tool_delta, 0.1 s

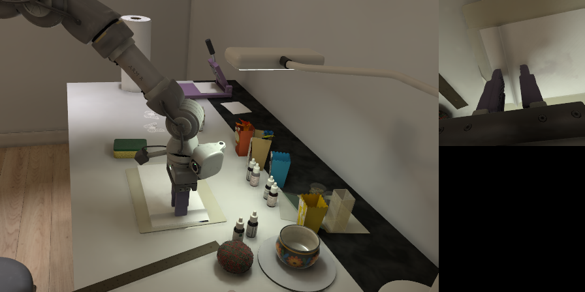R -38 560 736, 0 100 0, -30 0 95, 26. Camera 591, 5 47 88, 99 -10 0

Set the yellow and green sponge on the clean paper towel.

R508528457500500502514
